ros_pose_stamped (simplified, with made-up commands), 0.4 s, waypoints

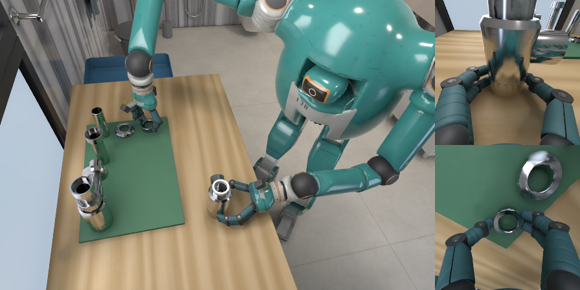R 394 -459 789, 2 0 -100, -8 -100 0, 44, tips 0 -31 146, 12 30 147, -12 31 147. L 504 -95 785, 65 -71 -27, -74 -67 -1, 54, tips 0 36 145, 12 -36 146, -12 -35 146. Base. Camera 853 57 1508, -56 -30 -77, -55 83 7
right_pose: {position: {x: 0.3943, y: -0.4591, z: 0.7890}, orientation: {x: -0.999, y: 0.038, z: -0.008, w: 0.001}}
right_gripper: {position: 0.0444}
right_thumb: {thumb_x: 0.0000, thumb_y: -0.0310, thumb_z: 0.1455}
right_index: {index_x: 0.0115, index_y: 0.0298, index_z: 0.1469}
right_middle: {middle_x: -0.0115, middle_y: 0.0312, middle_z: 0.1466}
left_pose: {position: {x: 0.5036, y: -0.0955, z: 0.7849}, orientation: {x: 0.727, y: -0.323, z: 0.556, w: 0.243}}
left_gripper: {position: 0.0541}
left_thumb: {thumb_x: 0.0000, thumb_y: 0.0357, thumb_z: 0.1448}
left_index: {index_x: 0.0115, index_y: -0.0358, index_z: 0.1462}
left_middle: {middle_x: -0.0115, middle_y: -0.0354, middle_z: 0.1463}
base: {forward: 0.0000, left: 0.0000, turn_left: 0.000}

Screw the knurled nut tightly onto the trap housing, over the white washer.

right_pose: {position: {x: 0.3938, y: -0.4579, z: 0.8299}, orientation: {x: -0.999, y: 0.038, z: -0.008, w: 0.001}}
right_gripper: {position: 0.0264}
right_thumb: {thumb_x: 0.0000, thumb_y: 0.0060, thumb_z: 0.1285}
right_index: {index_x: 0.0115, index_y: -0.0003, index_z: 0.1354}
right_middle: {middle_x: -0.0115, middle_y: -0.0002, middle_z: 0.1354}
left_pose: {position: {x: 0.5035, y: -0.0952, z: 0.7851}, orientation: {x: 0.726, y: -0.323, z: 0.556, w: 0.243}}
left_gripper: {position: 0.0393}
left_thumb: {thumb_x: 0.0000, thumb_y: -0.0021, thumb_z: 0.1310}
left_index: {index_x: 0.0115, index_y: -0.0043, index_z: 0.1356}
left_middle: {middle_x: -0.0115, middle_y: -0.0046, middle_z: 0.1382}
base: {forward: 0.0000, left: 0.0002, turn_left: 0.000}
